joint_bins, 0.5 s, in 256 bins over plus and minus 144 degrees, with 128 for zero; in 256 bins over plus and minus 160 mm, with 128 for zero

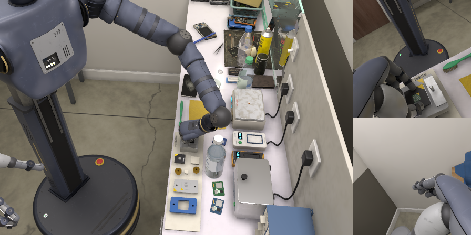R joints 59 105 -44 144 47 -63 140, 459 -372 500, 76 36 -54, 45 -89 3, 96, tips 15 -12 123, 21 106 124, 4 106 125, -13 107 122, -28 104 102. L joints 58 29 -84 57 96 -97 -119, 459 243 50, -11 21 -97, 87 48 1, 12, tips 15 -29 124, 15 -67 125, 6 -44 67, -10 -42 60, -22 -40 55. Torso joints 777. Base. Camera 896 -499 1097, -38 56 -74, 83 56 1

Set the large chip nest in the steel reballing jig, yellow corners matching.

128 128 128 128 128 128 128 255 128 128 128 128 128 128 128 128 128 128 128 128 128 128 128 128 128 128 128 128 129 128 0 128 128 128 128 128 128 128 128 128 128 128 128 128 128 128 128 128 128 128
